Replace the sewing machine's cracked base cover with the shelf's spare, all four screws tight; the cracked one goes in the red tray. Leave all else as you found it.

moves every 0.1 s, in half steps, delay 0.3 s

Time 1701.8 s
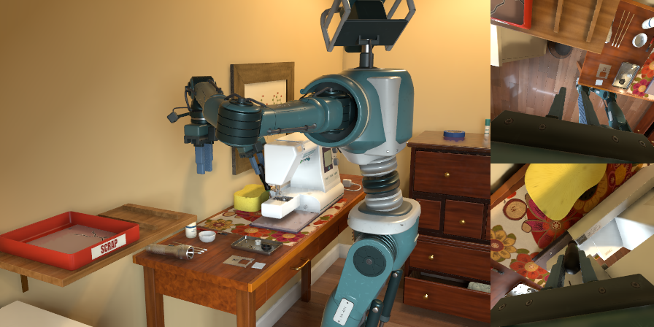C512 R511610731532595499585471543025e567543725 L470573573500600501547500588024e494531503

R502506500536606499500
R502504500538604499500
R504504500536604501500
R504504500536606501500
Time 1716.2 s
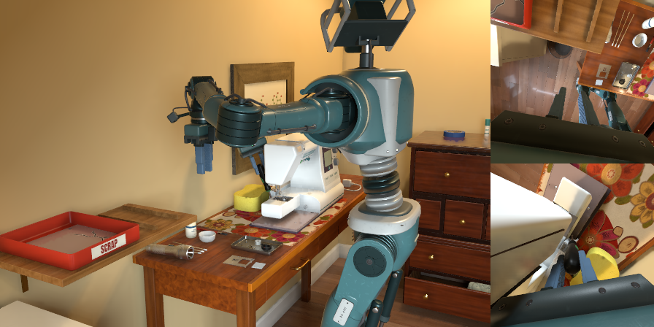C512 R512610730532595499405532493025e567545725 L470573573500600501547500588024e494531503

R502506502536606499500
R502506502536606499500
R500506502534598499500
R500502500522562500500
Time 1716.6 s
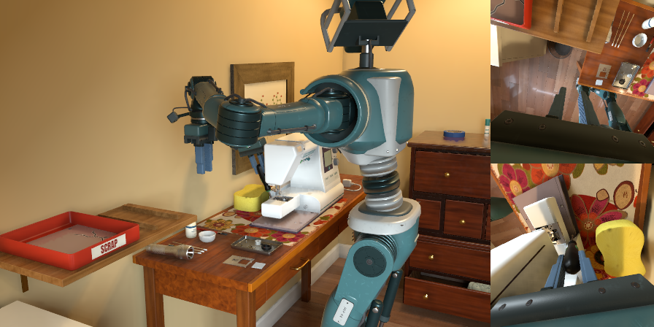C512 R511610730532595499432524569025e567545725 L470573573500600501547500588024e494531503

R502498500506516499500
R502496500486460501500
R502498500472418501500
R500498498466400501500
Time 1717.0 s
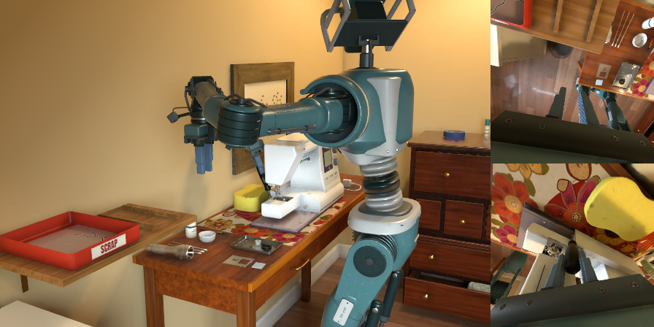C512 R511610730532595499480507598025e568546725 L470573573500600501547500588024e494531503

R500498498466396499500
R500498500466396499500
R502500500464396501500
R502500500464396501500
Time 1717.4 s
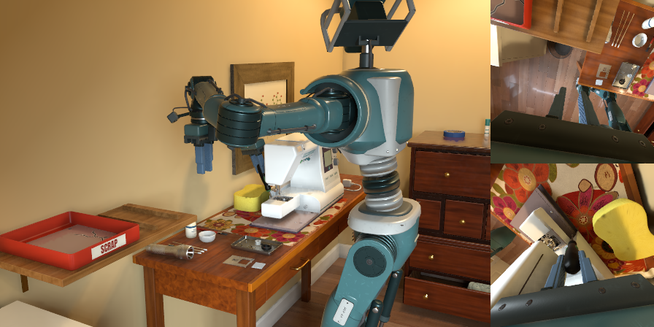C512 R511609730531595499429524566025e568545725 L470573573500600501547500588024e494531503

R502500500464396501500
R500498500464396501500
R500500502464396501500
R500500502466396501500
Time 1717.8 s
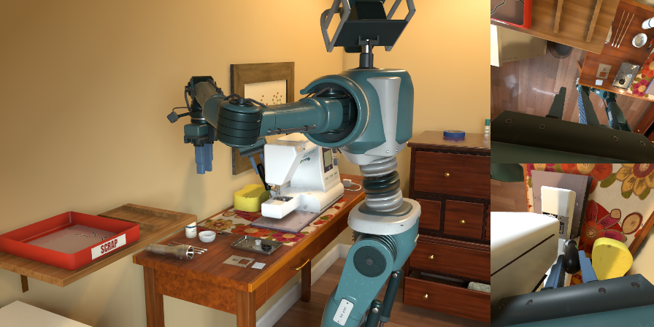C512 R512609730532595499406531489025e568545726 L470573573500600501547500588024e494531503

R502500500466396501500
R502498502464396501500
R500500502464396499500
R498500502464396499500
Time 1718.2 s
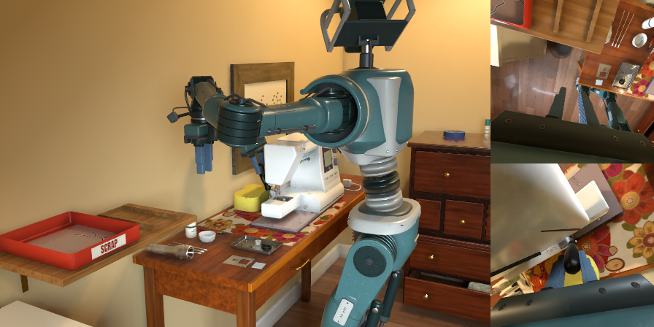C512 R512609730532595499436521426025e568545726 L470573573500600501547500588024e494531503

R498500500466396501500
R500498502464396501500
R500498502464396501500
R498500500464396501500e498490500
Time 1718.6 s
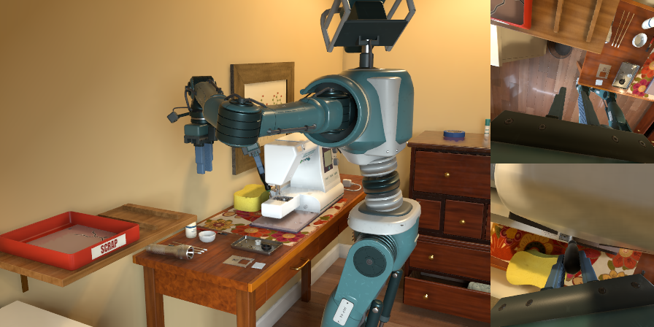C512 R512609731532595499518493402025e568544726 L470573573500600501547500588024e494531503

R498500500464396501500
R498500500464396499500
R500500500464396499500
R500502498464396501500
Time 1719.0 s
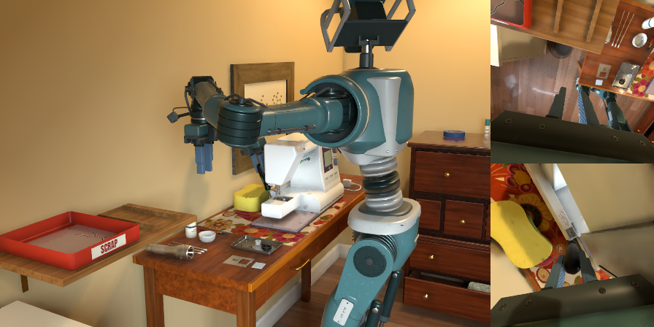C512 R512609731531595499581473448025e568543726 L470573573500600501547500588024e494531503

R498500498464396501500
R498500498464396501500
R498500500464396501500
R500500500464396501500
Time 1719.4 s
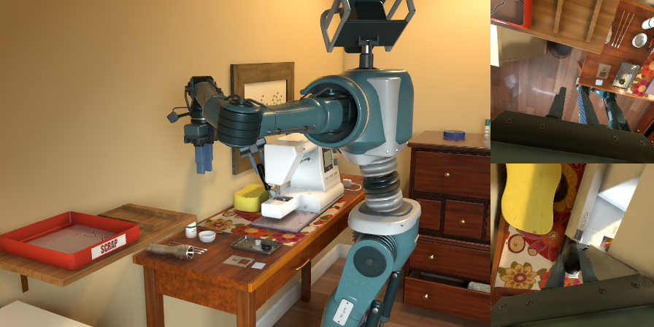C512 R511609731532595499591470528025e567543725 L470573573500600501547500588024e494531503

R500500498468404501500
R502504498480440500500
R502506500
R502506500498496500500
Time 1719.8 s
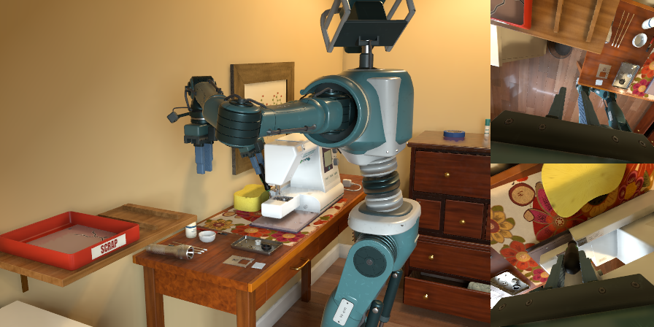C512 R511610731532595499543487589025e567543725 L470573573500600501547500588024e494531503

hold
hold
R502506502514544499500
R500506502530588499500
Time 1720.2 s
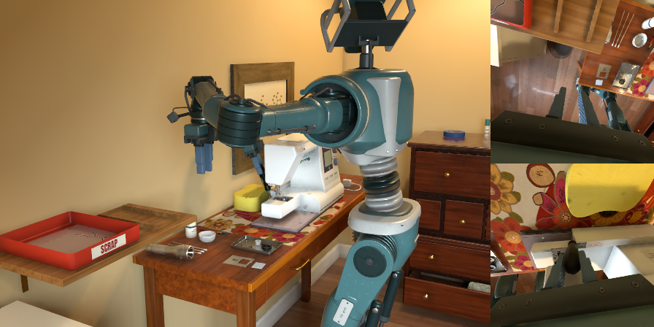C512 R511610730532595500526492596025e567543725 L470573573500600501547500588024e494531503

R502506502536606499500
R502506502536606501500
R504504502536606501500
R502504502536606501500
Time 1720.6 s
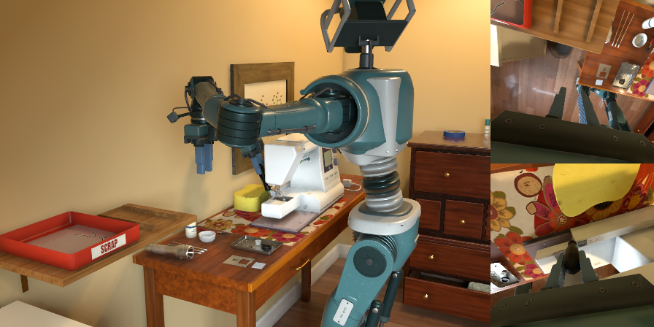C512 R511610731532595499554482582025e567544725 L470573573500600501547500588024e494531503

R502506502536606499500
R502506500536606499500
R504504500538606501500
R504504500536606501500
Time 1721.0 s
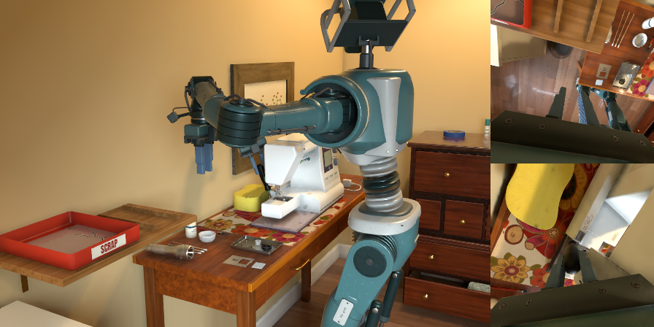C512 R511610731532595499595468504025e567544725 L470573573500600501547500588024e494531503

R504504502536606499500
R502506500536606499500e498496500
R502506500538606499500
R502506498538606499500
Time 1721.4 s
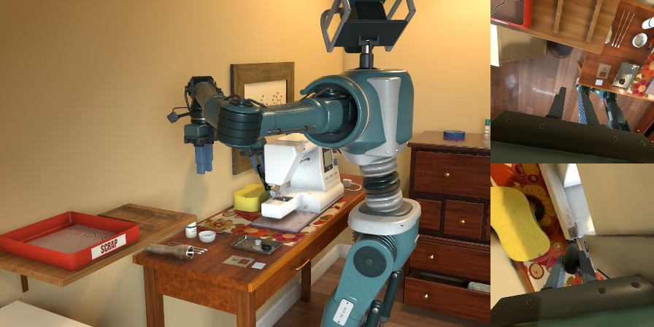C512 R512610731532595499567477429025e568544725 L470573573500600501547500588024e494531503

R502506500536606499500
R502506500536606501500
R502506500536606501500
R502506500536606499500
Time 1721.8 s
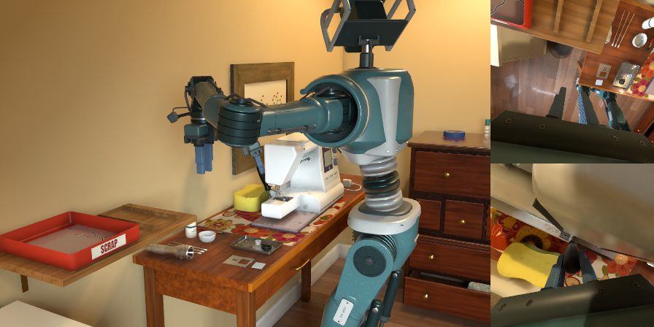C512 R512610730532595500495501400025e567544725 L470573573500600501547500588024e494531503

R502506500536606499500
R502506500538606499500
R500506500536606499500
R500506500536606499500
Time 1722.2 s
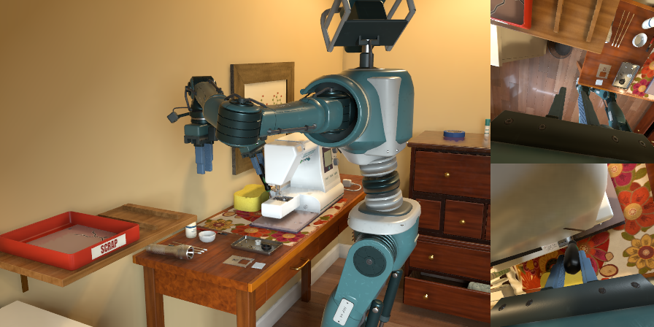C512 R512610730532595499427524436025e568544725 L470573573500600501547500588024e494531503

R500506500536606499500
R500506500536606499500
R500506500536606499500
R502506502536606499500
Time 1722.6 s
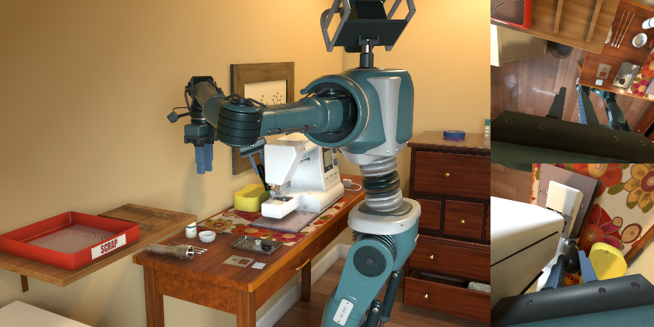C512 R511610730532595499406532514025e567545725 L470573573500600501547500588024e494531503

R502506502536606499500
R502506502534598499500
R502502502522562500500
R502498502506516499500
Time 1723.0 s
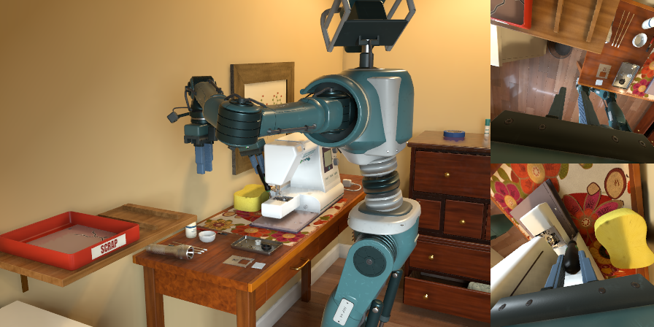C512 R511610730532595499446519582025e567546725 L470573573500600501547500588024e494531503

R502498500486462499500
R502498500472418501500
R502498498466400501500
R500498500466398499500
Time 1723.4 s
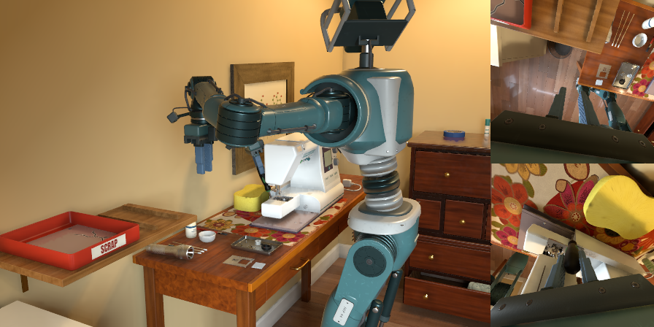C512 R511610730532595499478508597025e568546725 L470573573500600501547500588024e494531503

R500498500466396499500
R502498500464396499500
R502498500464396501500
R500498500464396501500
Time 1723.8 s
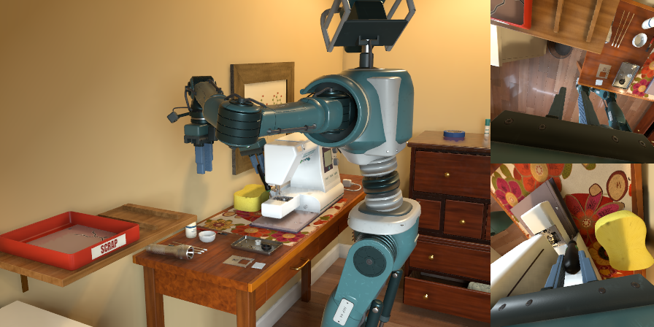C512 R511610730532595499418528549025e568545725 L470573573500600501547500588024e494531503

R500500500466396501500
R500500500466396501500
R502500502464396501500
R502500502464396501500
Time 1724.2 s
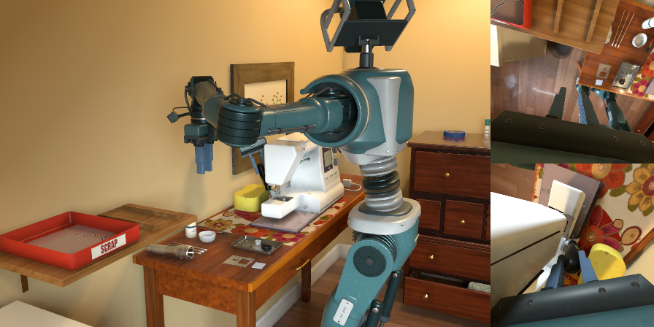C512 R512609730532595499410530469025e568545725 L470573573500600501547500588024e494531503

R500500502464396501500
R500500502464396501500
R500500502466396501500
R500498500466396501500
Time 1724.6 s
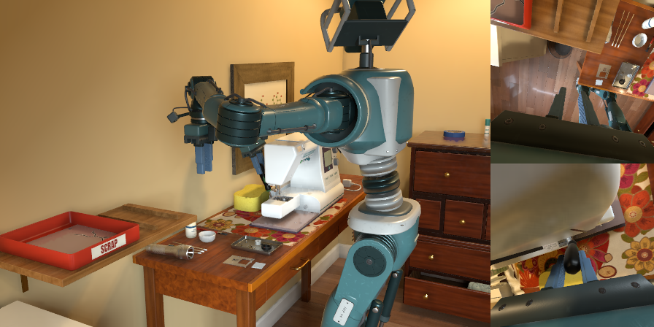C512 R512609730532595499461513409025e568545726 L470573573500600501547500588024e494531503

R498498502464396499500
R498500502464396499500
R498500500464396501500e498490500
R498500500464396501500
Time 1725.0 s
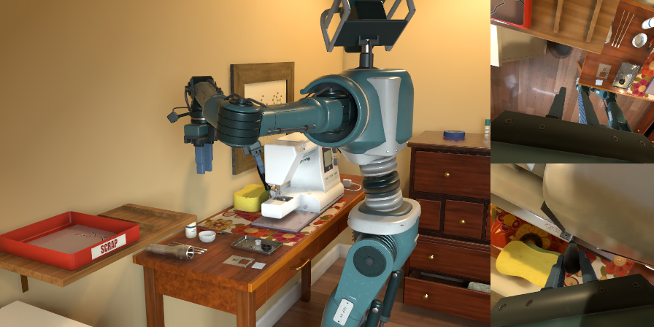C512 R512609731531595500537487408025e568544726 L470573573500600501547500588024e494531503

R498500500464396501500
R500500500464396501500
R500500498464396501500
R498500498464396501500
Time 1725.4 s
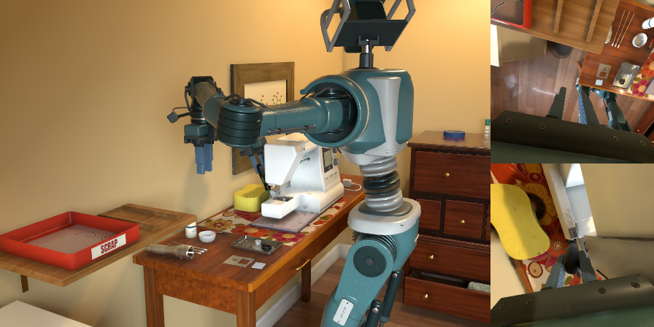C512 R512609731532595499589470467025e567543725 L470573573500600501547500588024e494531503

R498500498466396499500
R498500498466396499500
R498500500464396501500
R500500500466404501500
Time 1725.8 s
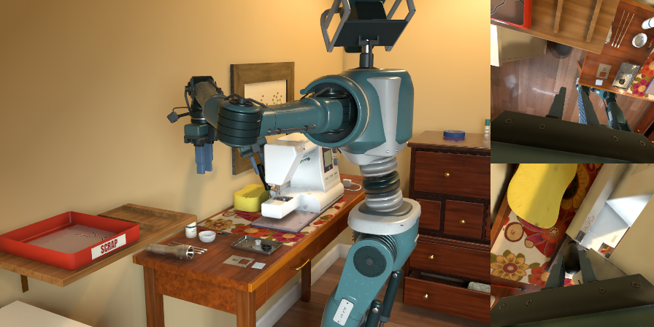C512 R511610731532595499584473547025e567543725 L470573573500600501547500588024e494531503

R502504500478440500500
R502506498492478501500
R502506498
R502504500500500500500
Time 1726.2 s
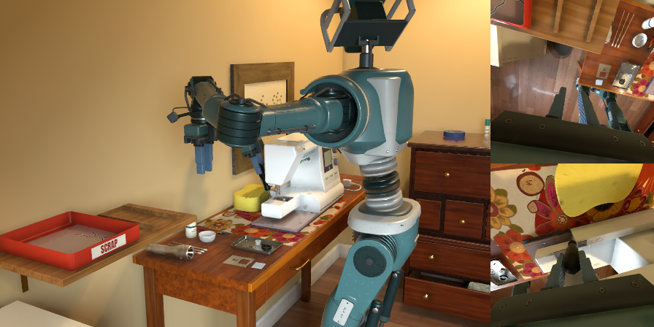C512 R511610730532595499530491595025e567543725 L470573573500600501547500588024e494531503

hold
hold
R502506502516546501500
R502506502530588499500
R502506502536604499500
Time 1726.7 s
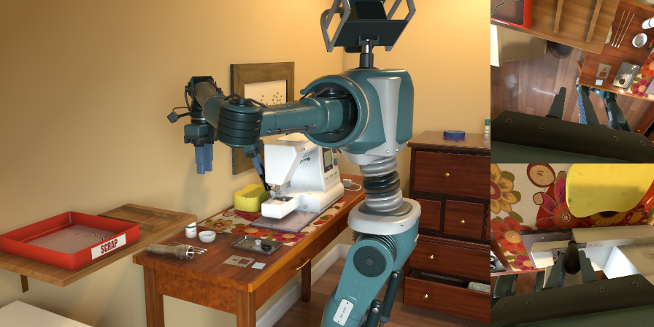C512 R511610730532595500525492596025e567543725 L470573573500600501547500588024e494531503

R502506502536606499500
R502504502536606501500
R504504502536606501500
R504504502536606501500
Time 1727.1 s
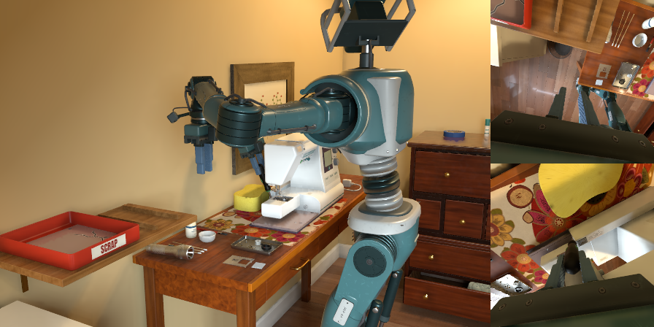C512 R511610731532595500569477569025e567544725 L470573573500600501547500588024e494531503

R502504502536606499500
R502504500536606499500
R504504500538606499500
R504504500538606501500
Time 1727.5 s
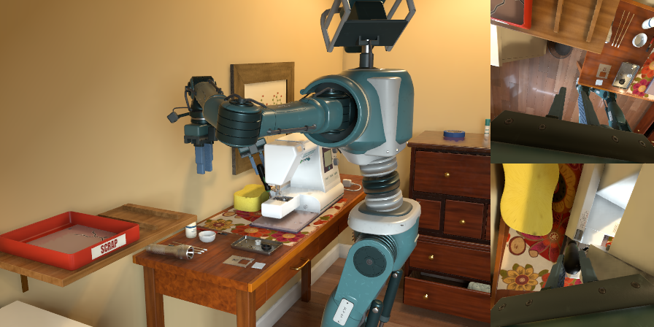C512 R512610731532595499593469483025e567544725 L470573573500600501547500588024e494531503

R504504500536606499500e502496502
R502506500536606499500
R502506500538606499500
R502506498538606499500
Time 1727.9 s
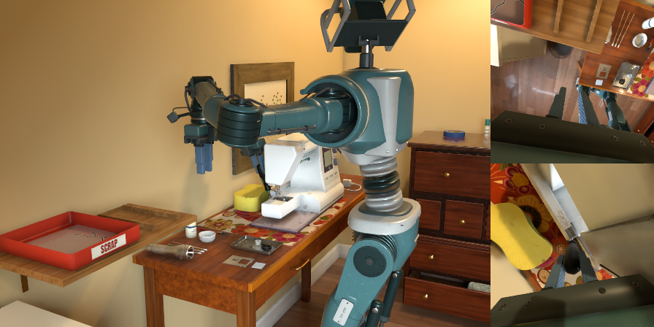C512 R512610731532595499551482416025e568544726 L470573573500600501547500588024e494531503

R502506500536606499500
R502506500536606499500
R502506498536606499500
R502506498538604499500
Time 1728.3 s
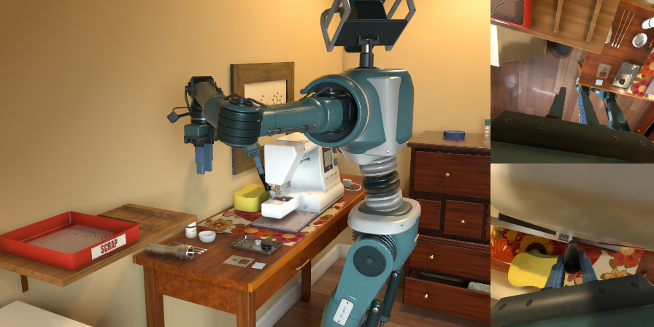C512 R512610730532595500485505401025e568544725 L470573573500600501547500588024e494531503

R502506500536604499500
R500506500536606499500
R500506500536606499500
R500506500536606499500
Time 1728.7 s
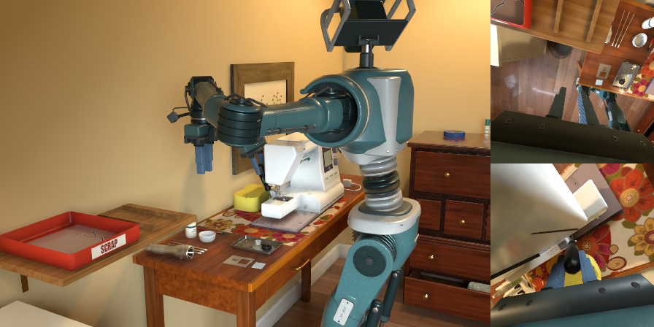C512 R512610730532595500421526445025e568545725 L470573573500600501547500588024e494531503

R502506502536606499500
R502506502536606499500
R502506502536606499500
R500506502536606499500
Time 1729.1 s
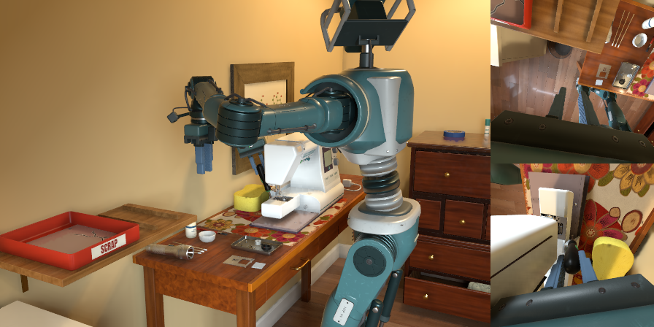C512 R511610730532595499411530534025e567545725 L470573573500600501547500588024e494531503

R500506500534598499500
R502502500522562500500
R502498500506516499500
R502496502486462501500
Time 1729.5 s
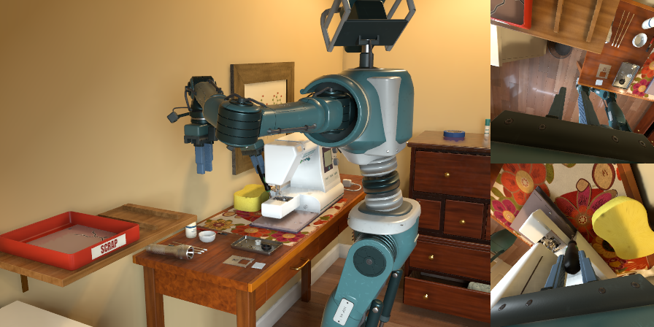C512 R511610730532595499463513592025e567546725 L470573573500600501547500588024e494531503

R502496500472418501500
R500498498466400499500
R500500498466396499500e494490499
R500500500464396501500
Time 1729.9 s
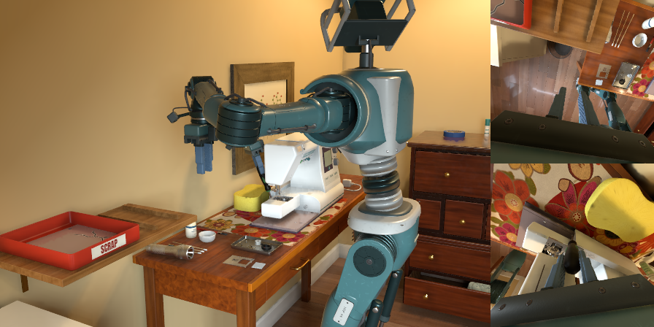C512 R512610730531595499460514590025e568546725 L470573573500600501547500588024e494531503

R502498500464396501500
R502498500464396501500
R502498500464396501500
R500500500464396501500
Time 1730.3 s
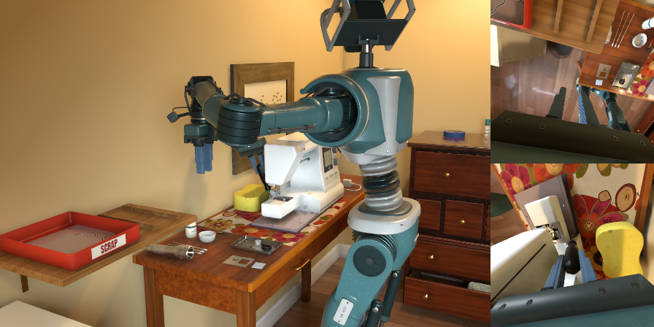C512 R512610730532595499410531530025e568545725 L470573573500600501547500588024e494531503

R500500500464396501500
R500498502464396501500
R500498502464396501500
R500500502464398501500
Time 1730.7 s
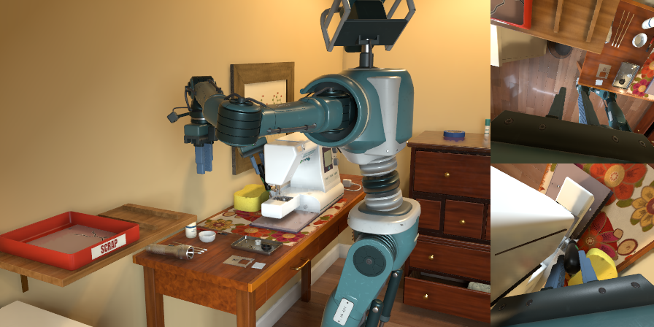C512 R512610730532595499418527450025e568544725 L470573573500600501547500588024e494531503

R500500500466396501500
R500500500466396501500
R500500502464396501500
R500500502464396501500
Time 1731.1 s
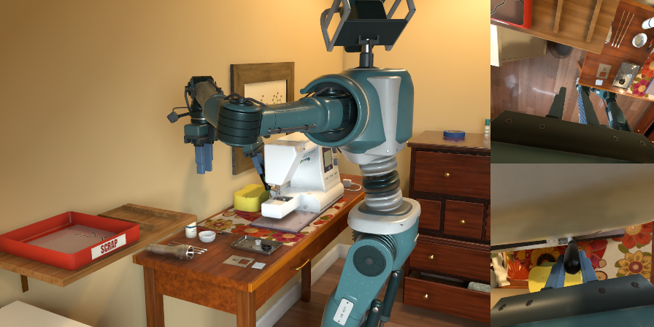C512 R512609731532595499479506402025e568544726 L470573573500600501547500588024e494531503

R500500500464396501500
R498500500464396499500
R498500500464396499500
R498500500464396501500
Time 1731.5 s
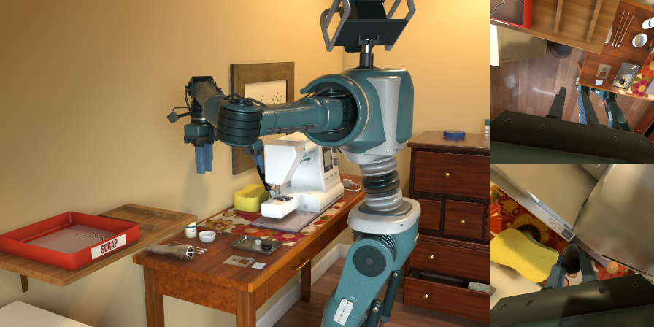C512 R512610731531595499546484413025e568544726 L470573573500600501547500588024e494531503

R498500500464396501500
R498500500464396501500
R498500498464396501500
R498498498464396501500
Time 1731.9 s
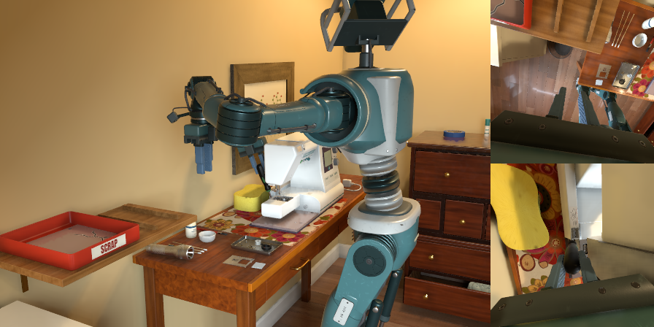C512 R512610731532595499594468487025e567544725 L470573573500600501547500588024e494531503

R498498498464396501500
R500500500464396501500
R500500500468404501500
R500500500480440500500
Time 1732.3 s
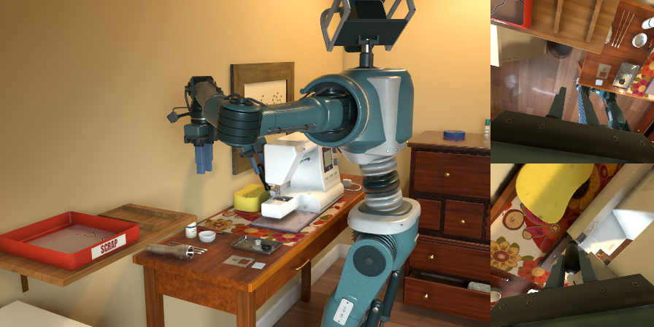C512 R511610730532595499573476564025e567544725 L470573573500600501547500588024e494531503

hold
R500500500500496500500
hold
R500500500500500500500
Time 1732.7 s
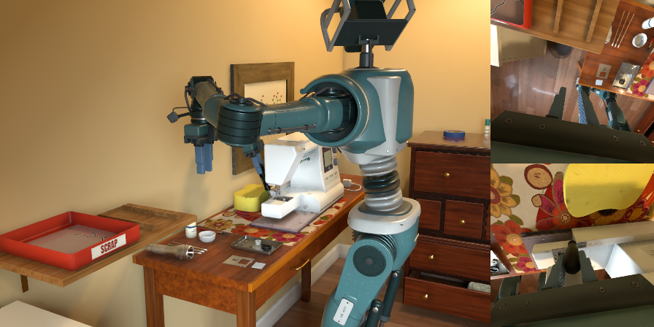C512 R511610730532595499527492596025e567544725 L470573573500600501547500588024e494531503

hold
R500498498
R500500498
R500502498
R502506500
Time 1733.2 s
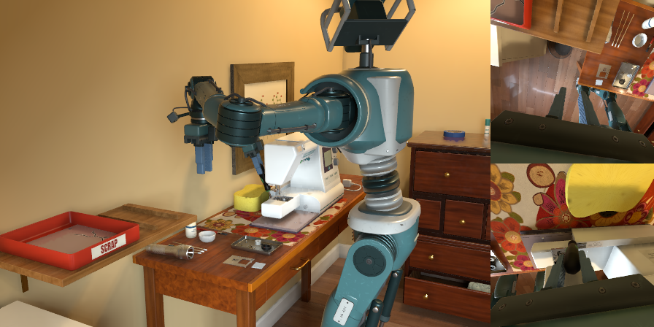C512 R511610730532595500526492596025e567544725 L470573573500600501547500588024e494531503

R502506500
hold
hold
R502504502514544501500
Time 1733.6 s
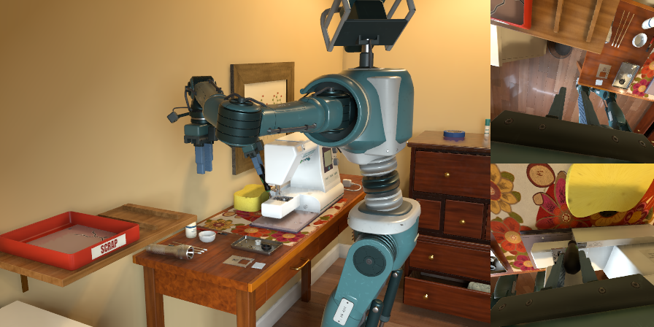C512 R511610730532595500526491596025e567544725 L470573573500600501547500588024e494531503

R502504502528586499500
R502504502534602499500
R502504502536604499500
R502504502536606501500
R504504502536606501500e502498504
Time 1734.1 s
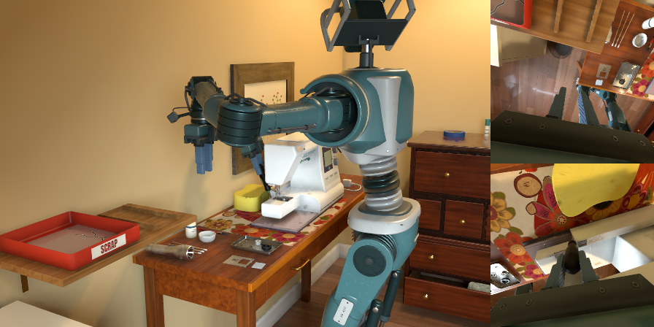C512 R511610731532595500562480576025e567544725 L470573573500600501547500588024e494531503

R504504502536604501500
R502504500536604499500
R502504500536604499500
R504504500536604499500
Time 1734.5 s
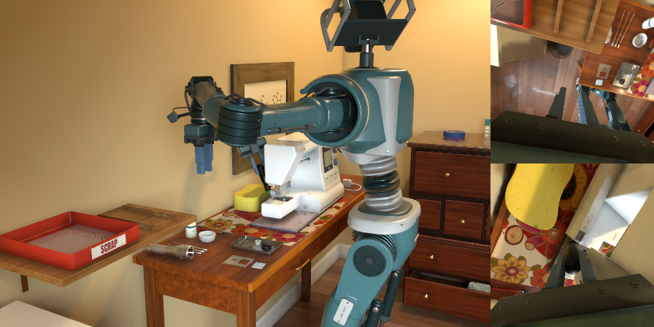C512 R511610731532595499595468503025e567544725 L470573573500600501547500588024e494531503

R504504500536604501500
R502504500536604499500
R502506500536604499500
R502506500536604499500
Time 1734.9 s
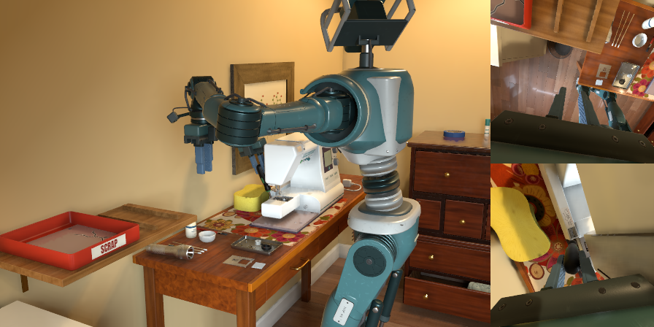C512 R512610731532595500566478428025e568544726 L470573573500600501547500588024e494531503

R502504500536604499500
R502504500536604499500
R502506500536604499500
R502506500536604499500
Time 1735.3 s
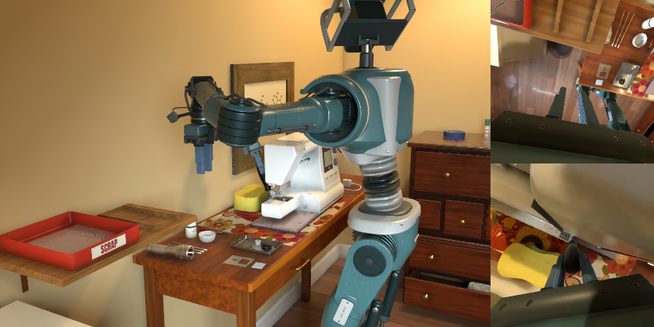C512 R512610730532595499494501400025e568545725 L470573573500600501547500588024e494531503

R502506500536604499500e504494502
R502506500536604499500
R500506500536604499500
R500506500536604499500
